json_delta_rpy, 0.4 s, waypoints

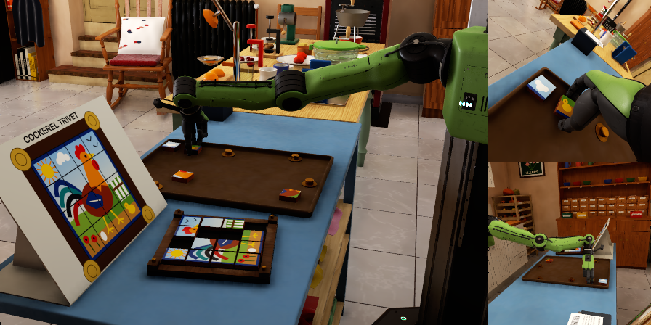R 318 -740 22, 0 0 -100, -87 -49 0, 55, tips 15 11 124, 24 82 125, 6 82 125, -10 41 66. Base. Camera 1428 406 605, -71 -60 -37, -65 76 1

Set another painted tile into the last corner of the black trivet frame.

{"arm": {"position": {"x": 0.2, "y": -0.4, "z": 0.1}, "rotation": {"roll": 0.0, "pitch": -0.3, "yaw": -0.1}, "grip": 0.47, "thumb": {"thumb_x": 0.0, "thumb_y": 5.0, "thumb_z": 0.0}, "index": {"index_x": 0.0, "index_y": -5.0, "index_z": 0.0}, "middle": {"middle_x": 0.0, "middle_y": -5.0, "middle_z": 0.0}, "ring": {"ring_x": 0.0, "ring_y": 0.0, "ring_z": 0.1}}}
